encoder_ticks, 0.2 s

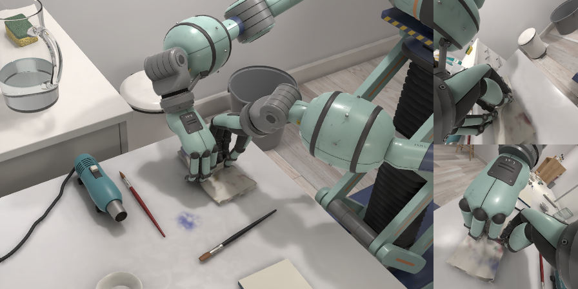R joints 61 14 -47 58 79 -82 -61, 630 -59 16, 0 0 -100, -1 100 0, 0, tips 15 44 122, 22 55 126, 4 53 124, -13 49 121. L joints 69 19 -79 85 78 -52 -33, 566 -64 18, 23 -2 -97, -1 100 -2, 0, tips 17 -40 125, 22 -55 126, 8 -51 126, -12 -47 122. Torso joints 275. Camera 1090 647 786, -44 -63 -64, -84 54 5
2745,2210,1516,2705,2949,1111,1350,0,15,44,122,22,55,126,4,53,124,-13,49,121,2837,2265,1153,3011,2930,1452,1673,0,17,-40,125,22,-55,126,8,-51,126,-12,-47,122,275

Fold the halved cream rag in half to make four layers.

2757,2211,1516,2714,2949,1093,1361,0,20,76,103,19,32,114,4,44,120,-13,50,121,2849,2269,1158,3023,2934,1436,1684,0,21,-80,101,19,-30,114,5,-38,119,-12,-48,122,275
